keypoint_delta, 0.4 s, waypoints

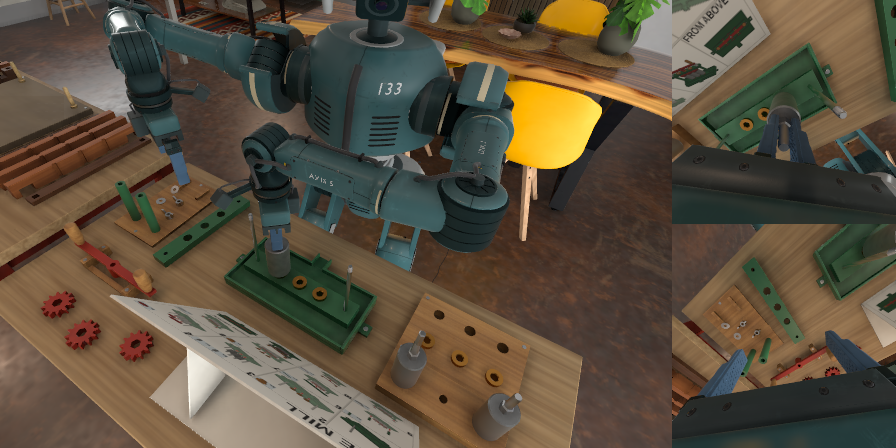R -303 448 594, 0 100 0, 56 0 -83, 110. L -91 530 469, -1 100 0, -22 0 98, 16. Base. Camera 1475, 3 72 70, 100 -5 0

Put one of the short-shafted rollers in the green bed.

R500500500 L500505500504500485497500515 B500500500
